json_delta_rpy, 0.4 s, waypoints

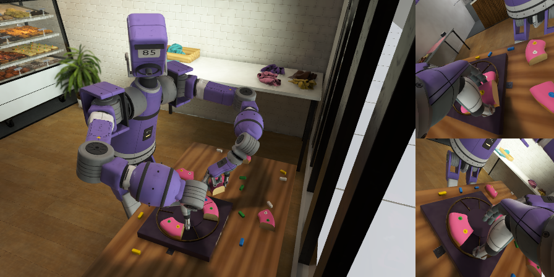R 455 -201 115, -1 0 -100, -68 74 0, 68, tips 15 5 125, 24 88 125, 6 88 125, -10 40 66. L 427 8 103, 0 0 -100, 64 77 0, 49, tips 15 -14 124, 24 -78 125, 6 -79 125, -10 -42 56. Base. Camera 924 -733 855, -51 69 -51, 79 61 3

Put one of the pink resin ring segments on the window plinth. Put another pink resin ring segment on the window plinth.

{"right": {"position": {"x": 6.2, "y": -42.2, "z": 9.4}, "rotation": {"roll": 0.0, "pitch": -0.2, "yaw": -27.4}, "thumb": {"thumb_x": 0.0, "thumb_y": -0.1, "thumb_z": 0.0}, "index": {"index_x": 0.0, "index_y": 0.5, "index_z": 0.0}, "middle": {"middle_x": 0.0, "middle_y": 0.4, "middle_z": 0.0}, "ring": {"ring_x": 0.0, "ring_y": 0.2, "ring_z": -0.7}}, "left": {"position": {"x": -54.6, "y": -41.4, "z": 10.7}, "rotation": {"roll": 0.0, "pitch": -0.1, "yaw": -40.3}, "grip": 0.36, "thumb": {"thumb_x": 2.2, "thumb_y": -29.8, "thumb_z": -7.1}, "index": {"index_x": -1.7, "index_y": 15.7, "index_z": -3.0}, "middle": {"middle_x": -0.4, "middle_y": 14.9, "middle_z": -4.0}, "ring": {"ring_x": 0.0, "ring_y": -0.5, "ring_z": -0.5}}}
